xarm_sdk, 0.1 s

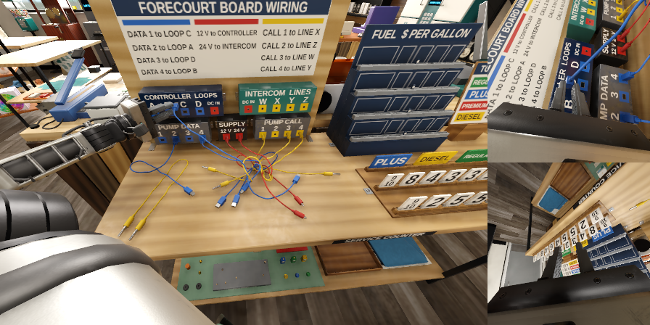R 445 -330 241, 64 0 -77, 0 100 0, 27. L 438 520 213, 99 -12 0, 0 0 -100, 13. Base. Head 32 43. Camera 111 43 472, 62 38 -68, 52 -85 0
right.set_servo_cartesian([444.8, -329.9, 241.2, -180.0, 39.8, 179.9])
right.set_gripper_position(212)
left.set_servo_cartesian([437.6, 520.1, 213.3, -90.1, 0.0, -96.9])
left.set_gripper_position(99)
base.move(0.0, 0.0, 0.0)
head.move(31.6, 43.0)

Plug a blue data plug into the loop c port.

right.set_servo_cartesian([444.8, -329.9, 241.3, -180.0, 39.8, 179.9])
left.set_servo_cartesian([437.1, 519.8, 213.3, -90.1, 0.0, -96.9])
left.set_gripper_position(0)
head.move(31.4, 43.0)
